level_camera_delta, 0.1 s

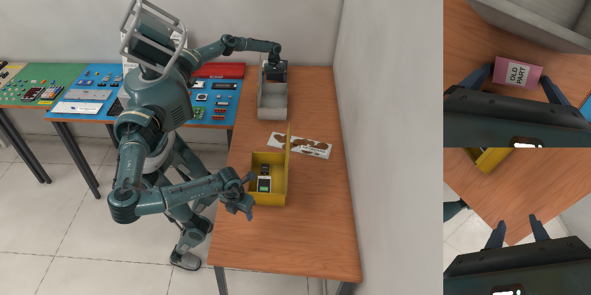R -7 956 646, 16 98 8, 83 -9 -56, 50. L 213 1083 1603, 0 98 -20, -100 0 4, 108. Base. Camera 1099, -6 70 71, 100 8 0

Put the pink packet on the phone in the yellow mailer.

R500500500 L500500500500500500497 B500500500
